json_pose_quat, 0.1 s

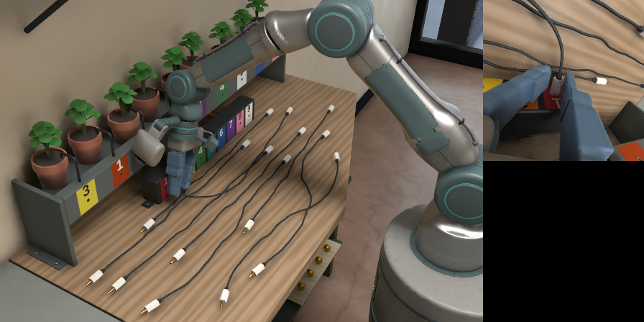R 639 155 40, 1 31 -95, 1 95 31, 21. Base. Camera -9 1009 886, 39 -71 -58, -87 -49 1
{"arm": {"position": [0.639, 0.155, 0.040], "rotation": [0.002, 0.003, 0.987, 0.159], "gripper": 0.021}, "base": [0.000, 0.000, 0.000]}

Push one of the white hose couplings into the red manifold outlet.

{"arm": {"position": [0.625, 0.137, 0.058], "rotation": [0.002, 0.041, 0.987, 0.155]}}
